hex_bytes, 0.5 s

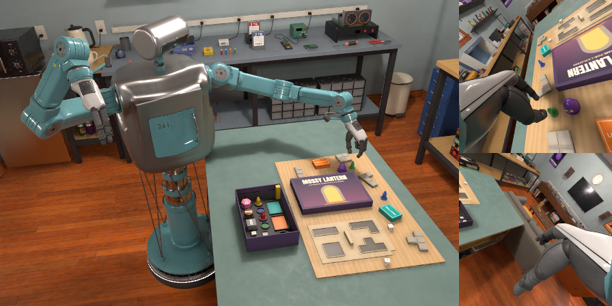R -376 483 871, 0 100 0, 44 0 -90, 96, tips 15 -12 123, 21 106 124, 4 106 125. L 466 873 1260, -1 100 0, -59 0 81, 14, tips 15 -26 124, 15 -67 125, 6 -44 74. Base. Camera 958, -3 56 83, 100 6 0

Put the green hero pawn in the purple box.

8008008008008008000008008008008008008008008008007F5800A1180F7D9800E6C7FF7CC800802827809800800800800800800
